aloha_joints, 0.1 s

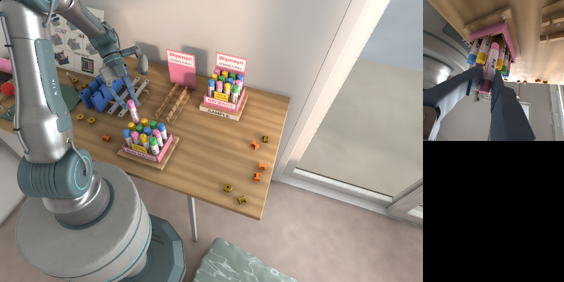R joints -19 28 114 -24 81 161, 382 15 171, -45 -58 -68, 78 -62 1, 22. Torso joints 124. Base. Camera -137 -446 827, 57 18 -80, 33 -94 2
[-0.330, 0.486, 1.990, -0.421, 1.415, 2.809, 0.24, 0.124, 0.000, 0.000, 0.000]

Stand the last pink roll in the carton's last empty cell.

[-0.327, 0.485, 2.011, -0.427, 1.388, 2.821, 0.22, 0.124, 0.000, 0.000, 0.000]
